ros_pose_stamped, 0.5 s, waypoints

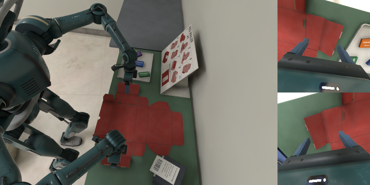R 489 -202 69, -1 9 -100, -1 100 9, 96. L 487 207 70, 0 -11 -99, 1 99 -11, 96. Base. Camera 549 -448 867, 1 61 -79, 99 10 8
right_pose: {position: {x: 0.4889, y: -0.2020, z: 0.0692}, orientation: {x: 0.005, y: -0.999, z: -0.046, w: 0.005}}
right_gripper: {position: 0.0960}
left_pose: {position: {x: 0.4872, y: 0.2074, z: 0.0700}, orientation: {x: 0.004, y: 0.999, z: -0.053, w: 0.000}}
left_gripper: {position: 0.0964}
base: {forward: 0.0000, left: 0.0000, turn_left: 0.000}

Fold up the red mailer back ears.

right_pose: {position: {x: 0.5393, y: -0.1867, z: 0.0536}, orientation: {x: 0.004, y: -0.999, z: -0.046, w: 0.005}}
right_gripper: {position: 0.0675}
left_pose: {position: {x: 0.5373, y: 0.1910, z: 0.0536}, orientation: {x: 0.003, y: 0.999, z: -0.053, w: 0.000}}
left_gripper: {position: 0.0671}
base: {forward: -0.0001, left: -0.0001, turn_left: 0.000}
